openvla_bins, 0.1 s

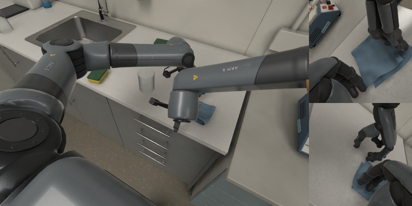R 106 62 611, -4 64 76, 55 -63 56, 80, tips 17 -1 124, 28 95 125, 6 96 125, -13 41 67. L 159 -49 717, -4 43 90, -89 -43 17, 36, tips 16 -21 123, 26 -73 125, 6 -73 125, -13 -41 66. Camera 555, 0 -62 -79

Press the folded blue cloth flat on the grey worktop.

127 130 127 132 130 127 254 128 127 128 128 128 128 128 128 128 128 128 128 128 128 128 128 128 128 96 128 128 128 128 128 128 128 128 128 128 128 128
